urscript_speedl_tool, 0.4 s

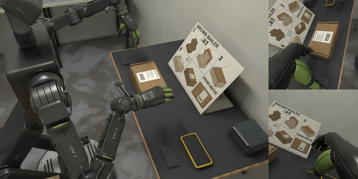R 121 728 663, 48 77 42, 78 -59 21, 60, tips 15 9 125, 21 84 125, 4 84 125, -13 85 122, -27 87 110. L -40 697 1061, -17 98 -6, -87 -12 49, 96, tips 15 12 123, 21 -105 124, 4 -106 125, -13 -107 122, -27 -101 104. Base. Camera 897, 0 71 70, 100 0 0

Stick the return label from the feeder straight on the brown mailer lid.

halt
